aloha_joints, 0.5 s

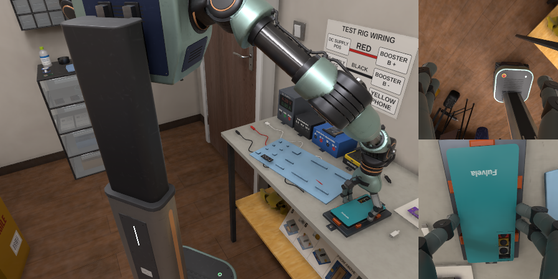R joints -32 57 70 71 -51 -73, 202 -612 39, -3 3 -100, 63 77 0, 74, tips 0 -47 146, 12 44 147, -12 44 147. L joints 27 11 87 11 -114 89, 540 306 251, 0 0 -100, 0 -100 0, 126, tips 0 75 145, 12 -74 147, -12 -74 147. Torso joints 905. Base. Camera -626 -538 775, 74 41 -54, 45 -89 -6
[0.464, 0.192, 1.521, 0.188, -1.986, 1.560, 1.00, 0.000, 0.075, 0.145, 0.012, -0.074, 0.147, -0.012, -0.074, 0.147, -0.556, 0.987, 1.230, 1.231, -0.893, -1.275, 0.58, 0.000, -0.047, 0.146, 0.012, 0.044, 0.147, -0.012, 0.044, 0.147, 0.905, 0.000, 0.000, 0.000]

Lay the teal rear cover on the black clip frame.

[0.464, 0.192, 1.521, 0.188, -1.986, 1.560, 1.00, 0.000, 0.075, 0.145, 0.012, -0.074, 0.147, -0.012, -0.074, 0.147, -0.527, 0.960, 1.198, 1.213, -0.899, -1.300, 0.56, 0.000, -0.045, 0.146, 0.012, 0.042, 0.147, -0.012, 0.042, 0.147, 0.905, 0.000, 0.000, 0.000]
